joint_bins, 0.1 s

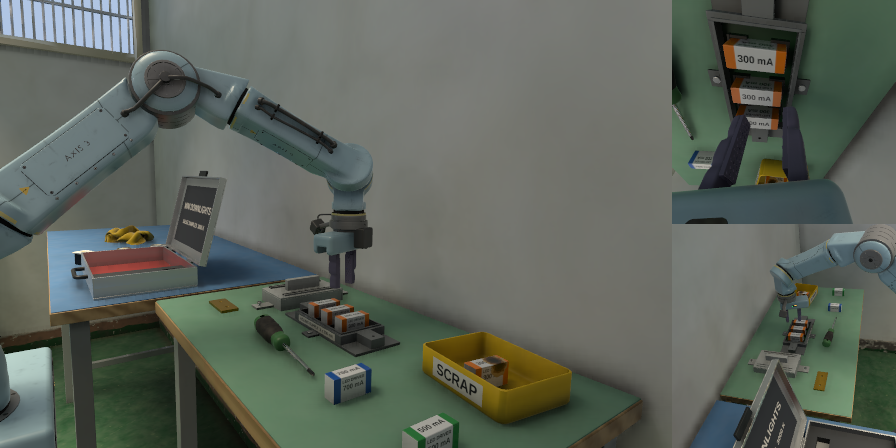R joints 1 41 -17 79 -8 72 32, 645 -107 89, 0 -1 -100, 94 33 0, 35. Torso joints 430. Base. Camera 192 -733 278, 56 82 -12, 83 -56 1

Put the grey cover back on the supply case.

123 126 137 131 122 125 109 122 128 128 128 128
